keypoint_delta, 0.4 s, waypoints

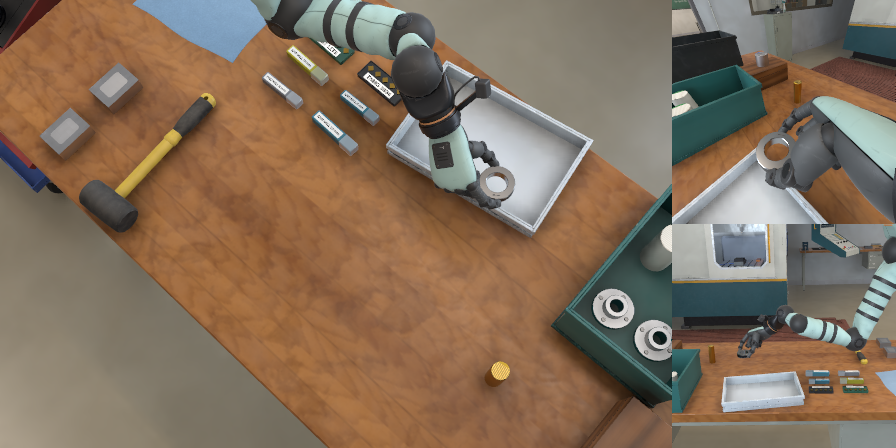R 175 1165 461, 60 80 -2, -12 7 -99, 35, tips 15 12 124, 23 79 126, 5 45 63, -12 43 56, -28 40 51. Base. Camera 1310, -7 94 32, 100 7 0

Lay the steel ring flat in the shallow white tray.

R503544582494501499505499528t505525495i498475494m500500500r500499501l500500500 B500500500
